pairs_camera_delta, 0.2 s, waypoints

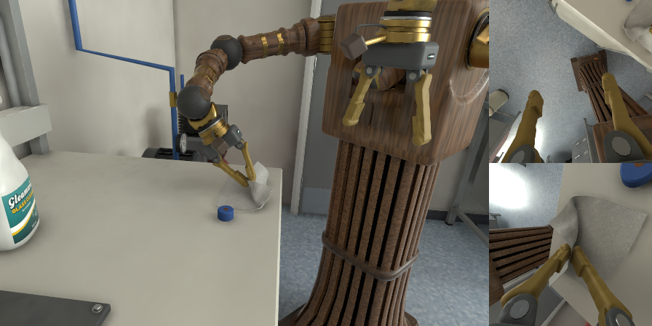R 8 36 739, 56 79 25, -82 48 31, 1. L 211 -55 489, -3 92 38, -62 -32 72, 100. Camera 1230, 3 -92 -38

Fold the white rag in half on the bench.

R: position x=-31 y=+2 z=+6 rotation rx=-1.5 ry=+3.8 rz=-8.1 grip=-1 | L: position x=+0 y=+0 z=+0
